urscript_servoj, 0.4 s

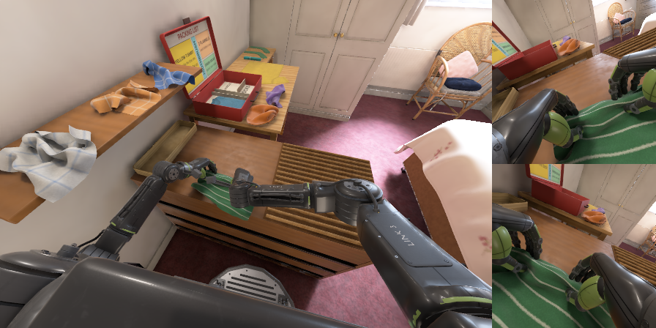R joints 64 0 -105 84 14 -71 119, 470 145 716, 18 29 -94, 98 -10 16, 19, tips 16 33 123, 21 65 125, 4 69 125, -12 71 121, -27 65 109. L joints 4 34 -7 102 47 -52 8, 487 254 719, 12 -32 -94, -98 11 -16, 23, tips 16 -30 123, 21 -66 124, 4 -70 126, -13 -79 121, -28 -66 110. Torso joints 350. Base. Head 12 50. Camera 96 17 1315, 63 13 -77, 21 -98 0
servoj([1.1241, -0.0087, -1.8339, 1.4739, 0.2368, -1.2401, 2.0701]) # right
rq_move(204) # right
set_thumb([0.016, 0.033, 0.123]) # right
set_index([0.021, 0.065, 0.125]) # right
set_middle([0.004, 0.069, 0.125]) # right
set_ring([-0.012, 0.071, 0.121]) # right
set_little([-0.027, 0.065, 0.109]) # right
servoj([0.0692, 0.6010, -0.1267, 1.7858, 0.8197, -0.9100, 0.1475]) # left
rq_move(194) # left
set_thumb([0.016, -0.030, 0.123]) # left
set_index([0.021, -0.066, 0.124]) # left
set_middle([0.004, -0.070, 0.126]) # left
set_ring([-0.013, -0.079, 0.121]) # left
set_little([-0.028, -0.066, 0.110]) # left
set_torso([0.350])
set_base([0.000, 0.000, 0.0000])
set_head([0.2083, 0.8722])

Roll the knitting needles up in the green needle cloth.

servoj([1.1199, -0.0089, -1.8240, 1.4619, 0.2645, -1.2311, 2.0604]) # right
rq_move(210) # right
set_thumb([0.015, 0.034, 0.123]) # right
set_index([0.021, 0.064, 0.125]) # right
set_middle([0.004, 0.066, 0.125]) # right
set_ring([-0.012, 0.072, 0.121]) # right
set_little([-0.028, 0.065, 0.109]) # right
servoj([0.0843, 0.6011, -0.1365, 1.7752, 0.8188, -0.9370, 0.1582]) # left
rq_move(234) # left
set_thumb([0.015, -0.033, 0.123]) # left
set_index([0.021, -0.065, 0.124]) # left
set_middle([0.004, -0.066, 0.125]) # left
set_little([-0.028, -0.065, 0.110]) # left
set_base([0.000, 0.000, 0.0001])
set_head([0.2061, 0.8725])
